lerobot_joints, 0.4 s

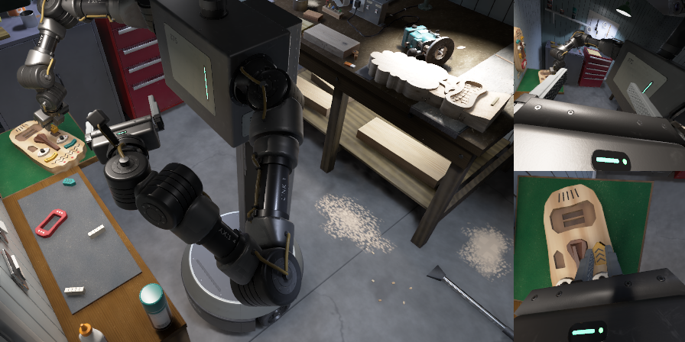R joints 77 61 -115 98 -65 -39 19, 443 -569 74, 17 -47 -87, -94 -34 0, 21. L joints 55 47 -21 126 -50 47 -83, 359 130 549, -35 -94 -7, -93 34 12, 110. Torso joints 816. Base. Camera 534 790 1056, -42 -53 -74, -79 61 0
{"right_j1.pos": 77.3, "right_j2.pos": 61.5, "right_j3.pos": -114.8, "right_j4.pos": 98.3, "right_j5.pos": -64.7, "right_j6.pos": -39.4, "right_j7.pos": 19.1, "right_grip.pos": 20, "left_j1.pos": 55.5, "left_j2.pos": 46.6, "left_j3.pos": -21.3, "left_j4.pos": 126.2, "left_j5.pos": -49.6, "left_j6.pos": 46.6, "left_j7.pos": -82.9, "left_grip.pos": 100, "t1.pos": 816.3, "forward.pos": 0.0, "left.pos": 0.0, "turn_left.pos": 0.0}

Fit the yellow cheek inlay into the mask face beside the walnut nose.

{"right_j1.pos": 75.6, "right_j2.pos": 61.0, "right_j3.pos": -114.9, "right_j4.pos": 96.3, "right_j5.pos": -62.1, "right_j6.pos": -39.5, "right_j7.pos": 17.7, "right_grip.pos": 0, "left_j1.pos": 55.5, "left_j2.pos": 46.6, "left_j3.pos": -21.3, "left_j4.pos": 126.1, "left_j5.pos": -49.6, "left_j6.pos": 46.6, "left_j7.pos": -82.9, "left_grip.pos": 100, "t1.pos": 816.3, "forward.pos": 0.0, "left.pos": 0.0, "turn_left.pos": 0.0}
